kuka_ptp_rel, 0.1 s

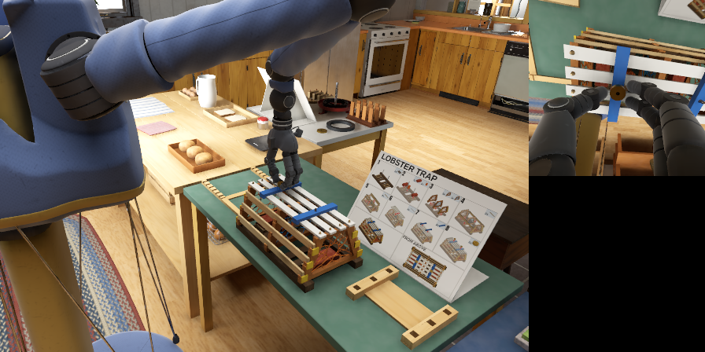R joints 113 25 -124 126 -61 3 -100, 598 -94 981, 1 -3 -100, 27 -96 3, 30, tips 0 -27 177, 15 26 178, -15 26 178. Torso joints 774. Camera 96 -1127 1575, 35 82 -45, 92 -39 1

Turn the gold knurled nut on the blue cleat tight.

PTP_REL {A1 0.34, A2 -0.15, A3 -0.59, A4 0.06, A5 0.59, A6 -0.12, A7 -10.29}
GRIP(30.1)
